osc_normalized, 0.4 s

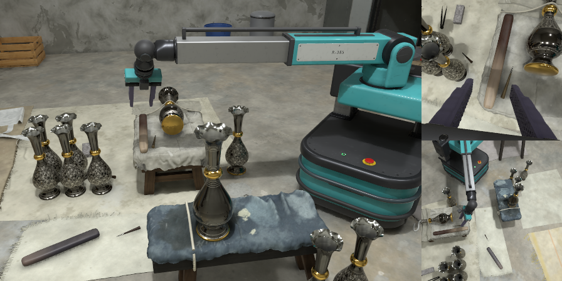R 606 -745 458, -22 -42 -88, -78 62 -9, 64. Camera 1515 261 1023, -70 -52 -48, -59 81 0

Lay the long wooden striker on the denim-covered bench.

[0.000, 0.001, -0.220, 0.000, 0.000, 0.000, 0.00]
